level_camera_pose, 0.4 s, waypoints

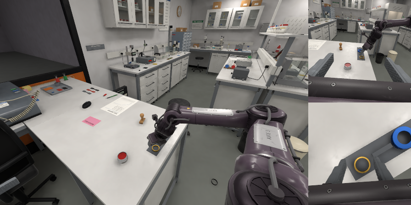R 4 544 484, -23 89 40, 86 -1 51, 57. L -306 327 124, 59 7 81, 81 -2 -59, 110. Base. Camera 605, 0 51 86, 100 0 0
R501636371477589540586499551057 L423582281559507581581498441110 B500500500

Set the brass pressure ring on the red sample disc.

R502640372477588541587500549057
